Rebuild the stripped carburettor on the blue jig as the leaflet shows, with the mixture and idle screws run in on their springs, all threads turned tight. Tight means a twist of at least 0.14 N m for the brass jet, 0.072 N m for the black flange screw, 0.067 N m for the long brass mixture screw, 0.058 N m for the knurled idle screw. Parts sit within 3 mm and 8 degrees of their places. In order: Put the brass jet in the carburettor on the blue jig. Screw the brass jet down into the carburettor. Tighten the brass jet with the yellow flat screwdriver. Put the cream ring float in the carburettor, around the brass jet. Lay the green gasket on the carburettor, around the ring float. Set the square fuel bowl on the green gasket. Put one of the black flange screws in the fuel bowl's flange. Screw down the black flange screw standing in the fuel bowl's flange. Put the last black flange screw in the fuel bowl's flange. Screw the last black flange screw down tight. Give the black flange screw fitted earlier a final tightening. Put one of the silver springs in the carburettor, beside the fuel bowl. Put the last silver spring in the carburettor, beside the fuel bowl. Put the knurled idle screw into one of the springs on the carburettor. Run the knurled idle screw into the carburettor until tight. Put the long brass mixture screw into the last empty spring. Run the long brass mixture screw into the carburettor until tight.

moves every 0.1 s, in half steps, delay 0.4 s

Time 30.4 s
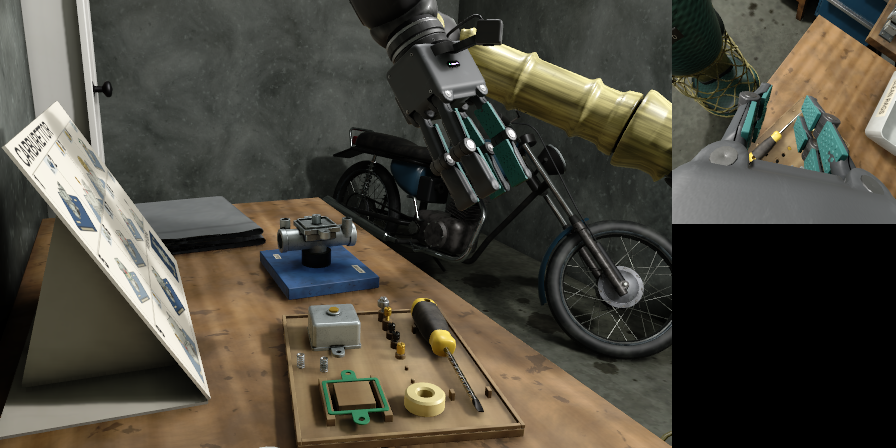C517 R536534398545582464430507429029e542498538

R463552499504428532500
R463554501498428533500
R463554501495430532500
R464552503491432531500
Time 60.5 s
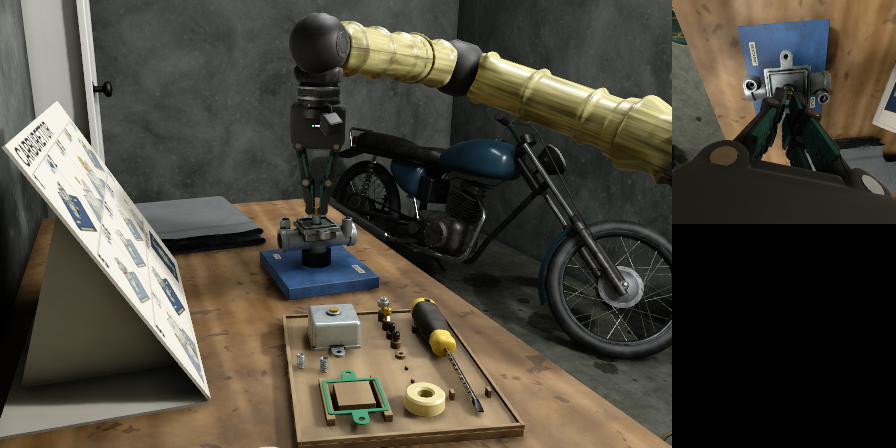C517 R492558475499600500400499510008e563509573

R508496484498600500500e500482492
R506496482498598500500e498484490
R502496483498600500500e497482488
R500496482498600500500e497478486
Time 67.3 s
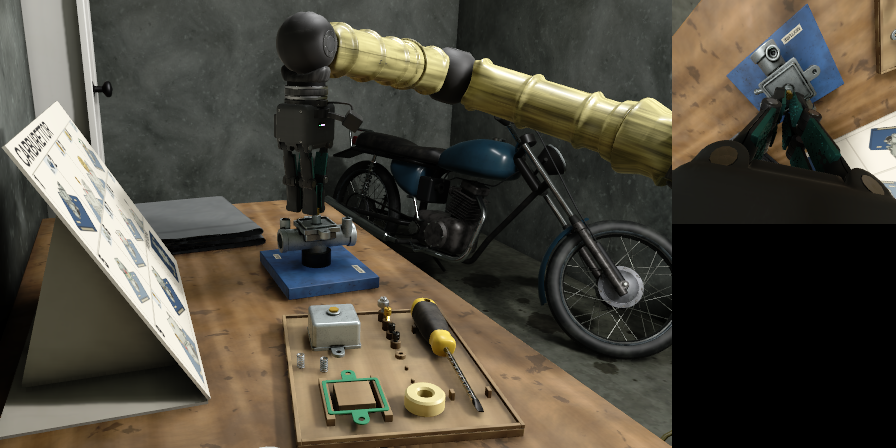C517 R488558473500600499439499421008e558514570

R518498500500600498500e510492506
R518498496498602500500e509488504
R517498492498600500500e506486501
R514498490498600499500e506482499
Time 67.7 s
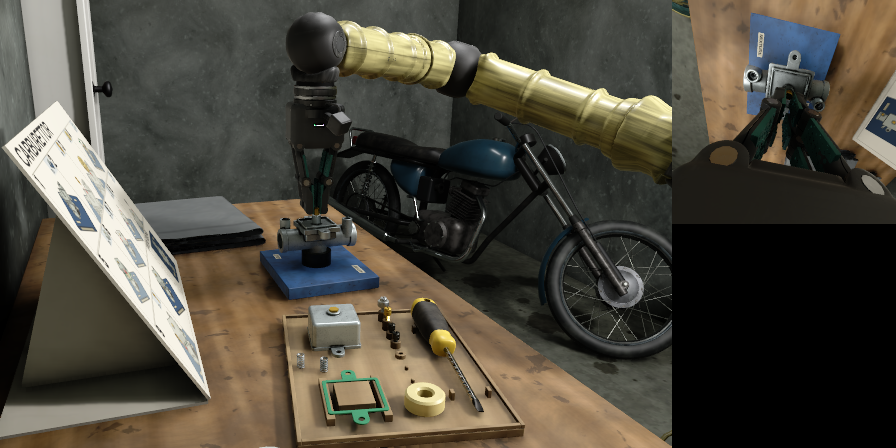C517 R491558475500600500401500484008e562511572

R510498491500572498500e504486499
R505498497500530498510
R502498500500506500505
hold
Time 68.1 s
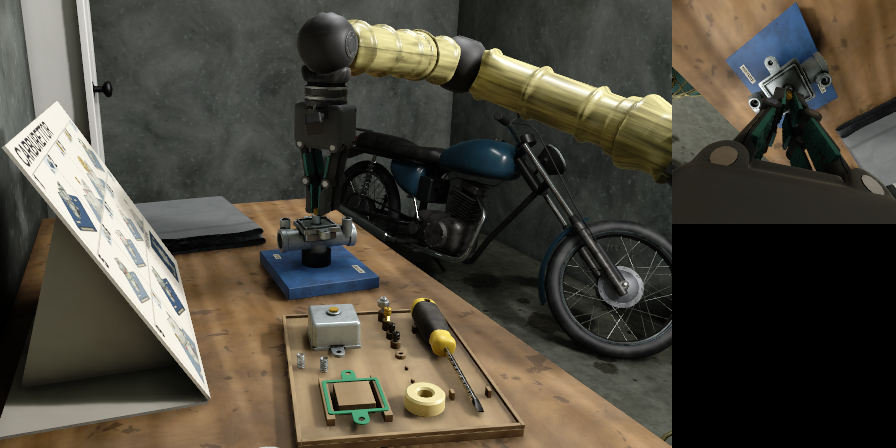C517 R495558474499600500417499556008e564508573

R500498498500500500500
R500500498
hold
hold
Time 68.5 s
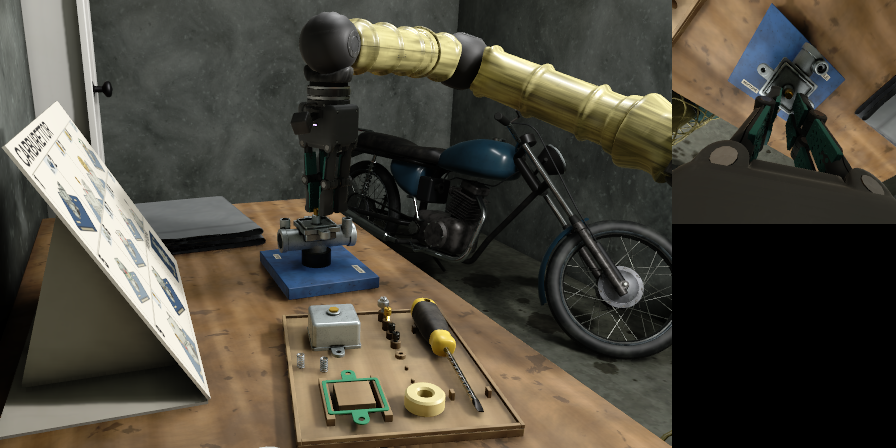C517 R496558473500600500432500573014e564506573

R503480495498498500500
R511464485495492503500
R529470456487478513500
R546488427478464520500
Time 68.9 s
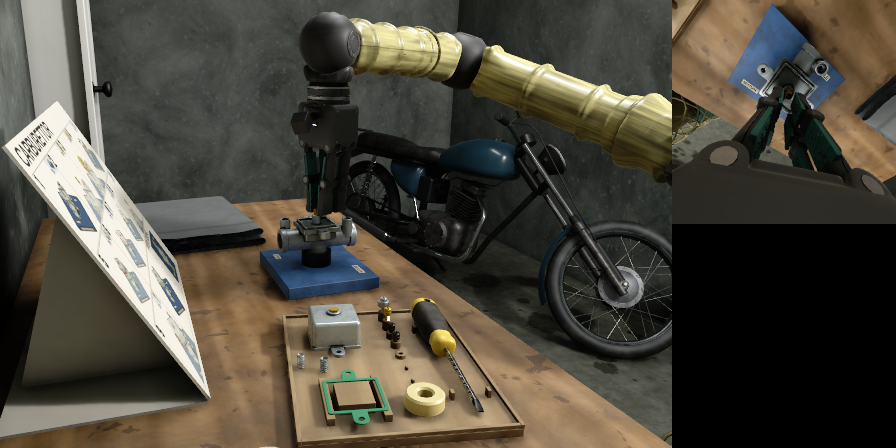C517 R496558473500600500432500574013e564506573

R558506408471454523500e511528520
R561516401464450523529e507544521
R562522399460450520500e505552521
R562526399459448516500e500554516
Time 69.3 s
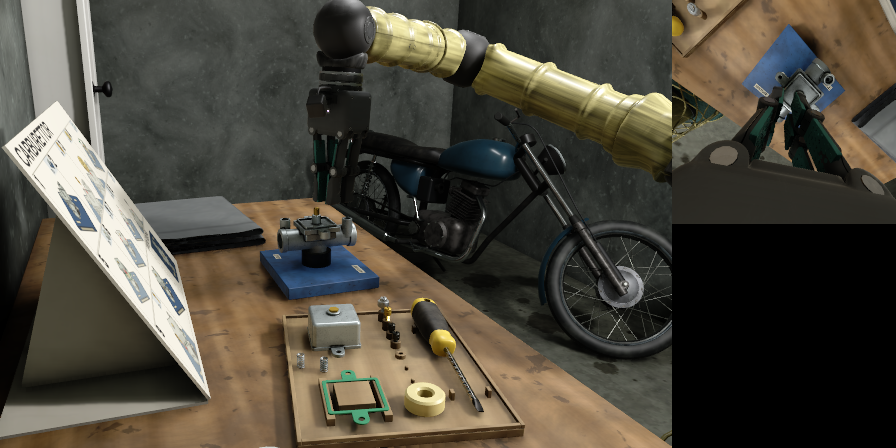C517 R500552467494600492424500565013e566505574

R560530399457448510500e492560510
R558532400456448506500e482570500
R549532412460454503500
R542532426466462502500
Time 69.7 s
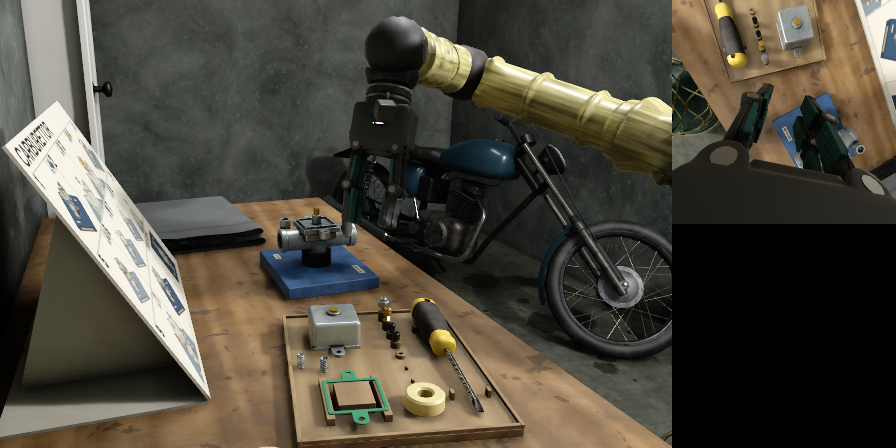C517 R513556446486592463406500534042e567513577

R532528443475472500500
R521524460483482498500
R509514479489490498500
hold
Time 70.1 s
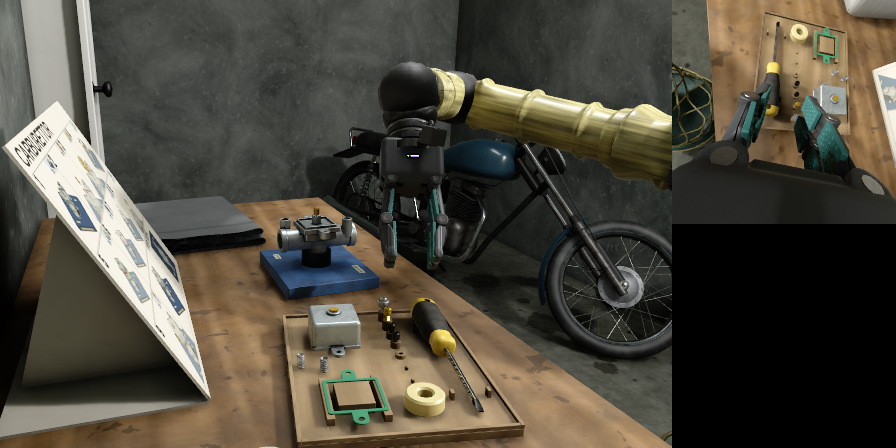C517 R524563426501577436400500499042e563525577

R502500500
hold
hold
hold
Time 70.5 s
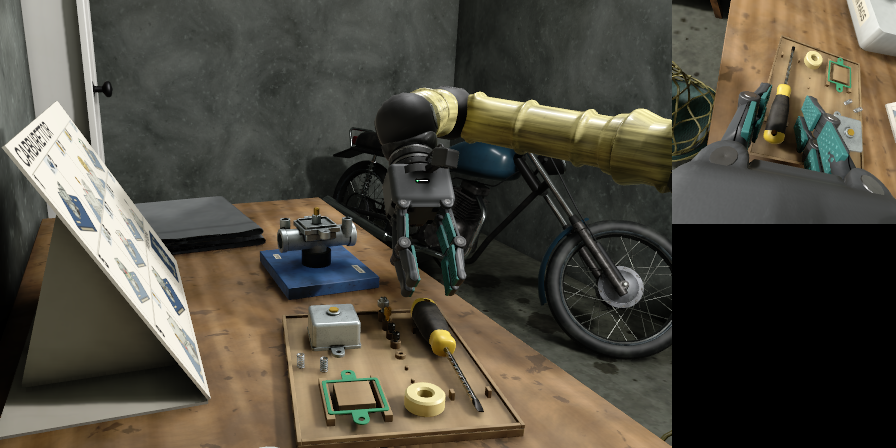C517 R528567419509570429401500487042e559533575

R500500500
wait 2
R500516500
R502530500
R501534498
R500528498
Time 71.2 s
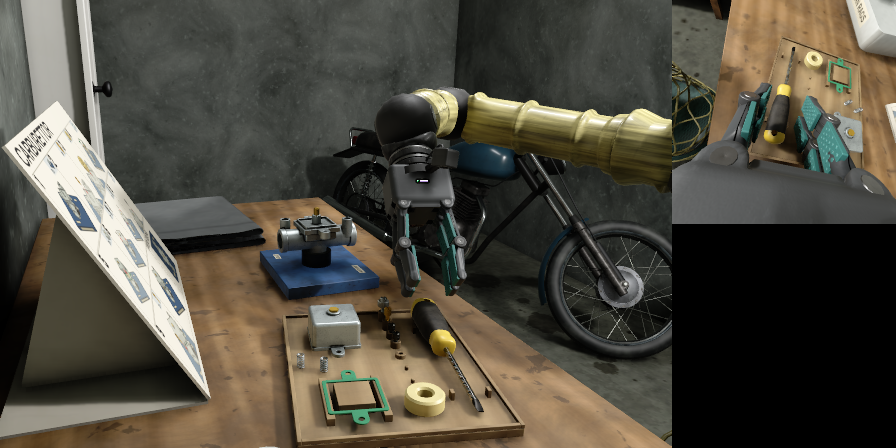C517 R528567419509569429401500487042e560534575

R500522498
R500516500
R500508500
hold
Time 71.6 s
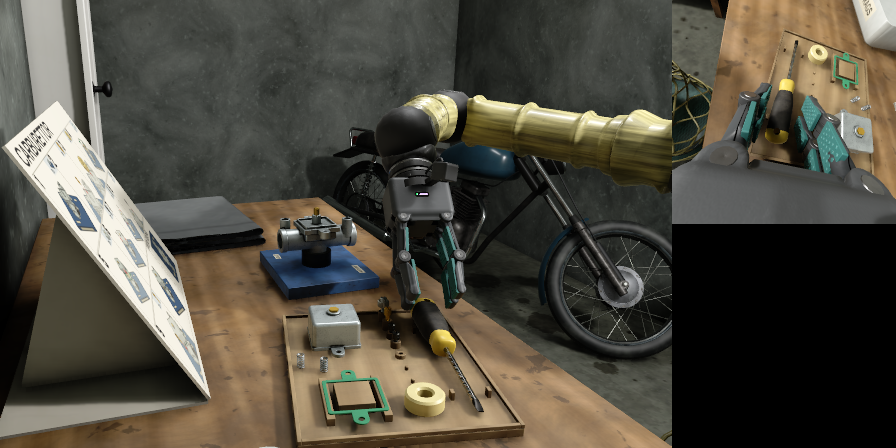C517 R528572419509569429401500487042e560536575

R502500500500502500460
R502500500500502500460
R500500500500500500460
R500500498500500500467
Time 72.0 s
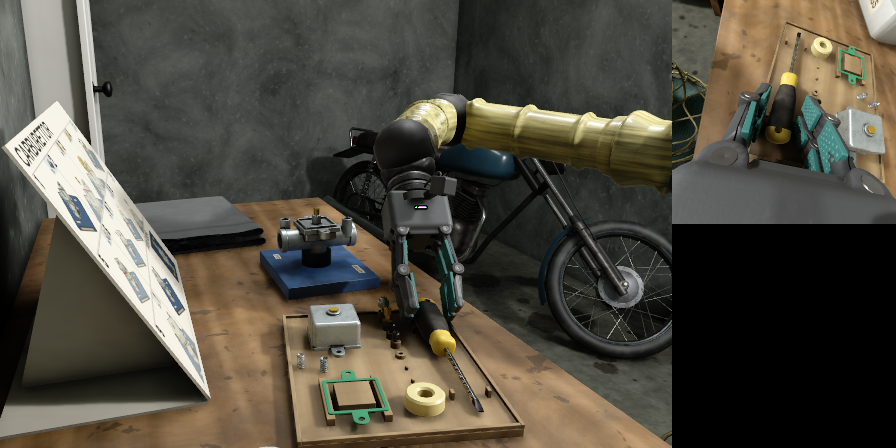C517 R528576419509569428401500487042e560537575

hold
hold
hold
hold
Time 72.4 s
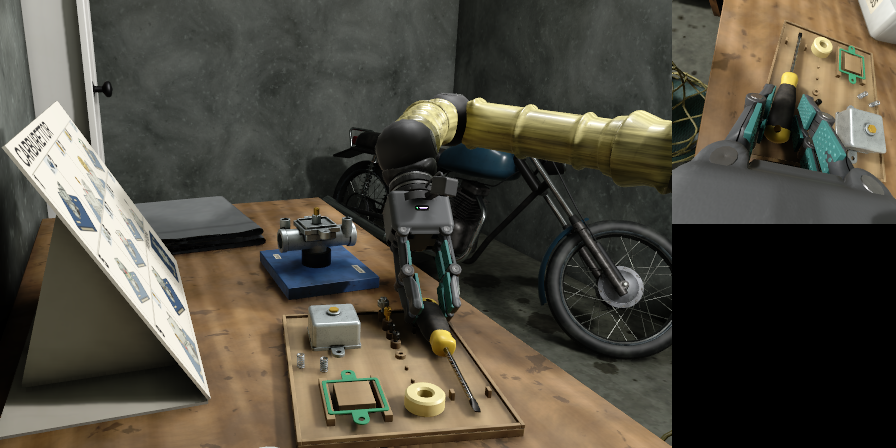C517 R528576419509569428401500488032e560537575

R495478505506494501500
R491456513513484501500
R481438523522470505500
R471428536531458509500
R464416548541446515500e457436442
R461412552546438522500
